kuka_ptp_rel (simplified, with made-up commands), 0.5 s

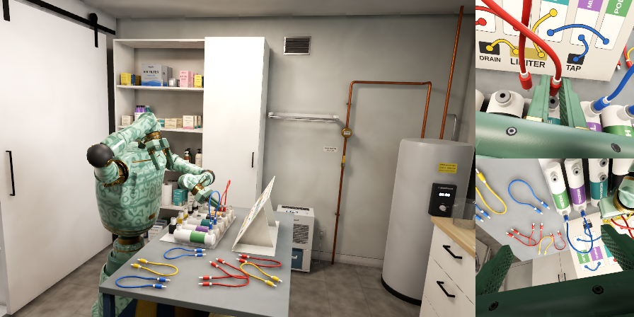R joints 139 53 -74 126 -117 135 -154, 370 -216 360, 42 -1 -91, 0 100 0, 110. L joints 83 5 -82 102 57 -121 -55, 573 -46 139, 86 0 -52, 0 -100 0, 13. Torso joints 273. Base. Camera 1085 -1408 642, -29 94 -17, 95 30 4

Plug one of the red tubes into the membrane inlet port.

L: PTP_REL {A1 -1.04, A2 -0.67, A3 -1.97, A4 -0.68, A5 -3.13, A6 1.07, A7 0.96}
L: GRIP(0.4)
